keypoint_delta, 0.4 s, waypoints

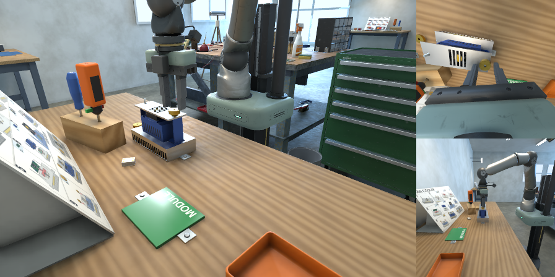R -86 182 596, 0 100 0, 84 0 -54, 36. Base. Camera 321, -1 42 91, 100 2 0

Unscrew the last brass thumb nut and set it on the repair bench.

R500516501500500500500500500
